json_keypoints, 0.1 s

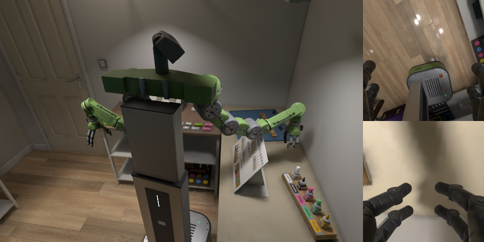R 434 -651 142, 2 -2 -100, 95 31 1, 31, tips 18 -23 147, 18 23 147, -18 23 147, -18 -23 146. L 78 543 187, 0 0 -100, 96 -30 0, 126, tips 18 74 147, 18 -74 147, -18 -74 147, -18 74 147. Base. Camera -840 -440 1061, 78 32 -54, 35 -94 -5
{"right": {"points": [432.0, -648.6, 261.5, 409.7, -658.8, 141.4, 458.0, -643.1, 141.8], "thumb": [18.3, -23.4, 146.7], "index": [18.4, 23.4, 146.7], "middle": [-18.4, 23.3, 146.5], "ring": [-18.4, -23.4, 146.3]}, "left": {"points": [77.7, 542.6, 306.6, 147.6, 521.3, 186.6, 8.1, 564.6, 186.5], "thumb": [18.4, 74.0, 146.6], "index": [18.4, -74.1, 146.5], "middle": [-18.4, -74.1, 146.5], "ring": [-18.4, 74.1, 146.5]}, "base": [0.0, 0.0, 0.000]}

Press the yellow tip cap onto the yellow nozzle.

{"right": {"points": [430.4, -648.8, 262.2, 408.0, -659.0, 142.0, 456.6, -643.2, 142.4], "thumb": [18.3, -23.7, 146.4], "index": [18.4, 23.4, 146.9], "middle": [-18.4, 22.9, 146.6], "ring": [-18.4, -22.8, 146.3]}, "left": {"points": [76.2, 542.6, 306.7, 146.2, 521.2, 186.8, 6.7, 564.5, 186.6]}, "base": [4.9, 0.0, 0.004]}
